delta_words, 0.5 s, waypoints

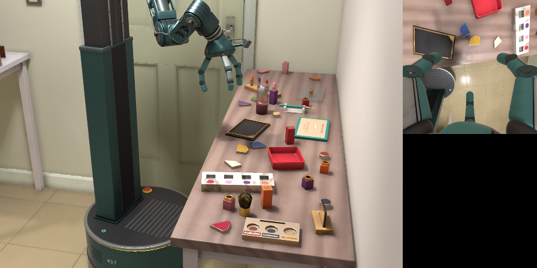R 75 512 1523, 15 96 -23, -72 -5 -69, 117, tips 0 -68 153, 57 33 153, -57 33 153. Base. Camera 710, 0 41 91, 100 0 0

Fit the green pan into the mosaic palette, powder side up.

R right 24 down 5 away 68 tipnear 21 ccw 15 tipright 11 close 34t500514499i482489499m518489499
